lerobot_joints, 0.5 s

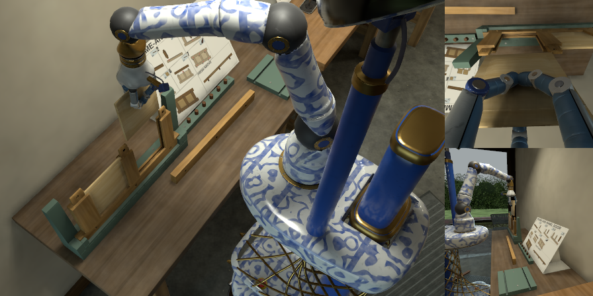R joints -49 15 -24 91 4 71 -37, 491 199 374, 6 1 -100, 47 88 4, 8, tips 0 -7 146, 6 2 143, -19 13 147. Torso joints 579. Base. Camera -137 661 1242, 35 -45 -82, -79 -62 0
{"j1.pos": -49.4, "j2.pos": 15.2, "j3.pos": -24.1, "j4.pos": 90.8, "j5.pos": 3.9, "j6.pos": 71.1, "j7.pos": -36.8, "grip.pos": 6, "thumb_x.pos": 0.0, "thumb_y.pos": -7.3, "thumb_z.pos": 145.8, "index_x.pos": 6.5, "index_y.pos": 2.1, "index_z.pos": 143.2, "middle_x.pos": -18.8, "middle_y.pos": 12.5, "middle_z.pos": 147.3, "t1.pos": 578.9, "forward.pos": 0.0, "left.pos": 0.0, "turn_left.pos": 0.0}

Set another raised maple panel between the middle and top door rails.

{"j1.pos": -50.1, "j2.pos": 15.1, "j3.pos": -24.2, "j4.pos": 94.0, "j5.pos": 3.5, "j6.pos": 67.1, "j7.pos": -34.4, "grip.pos": 0, "thumb_x.pos": 0.0, "thumb_y.pos": 4.1, "thumb_z.pos": 138.8, "index_x.pos": -3.7, "index_y.pos": -2.2, "index_z.pos": 136.5, "middle_x.pos": -1.5, "middle_y.pos": -2.1, "middle_z.pos": 137.3, "t1.pos": 578.9, "forward.pos": 0.0, "left.pos": 0.0, "turn_left.pos": 0.0}
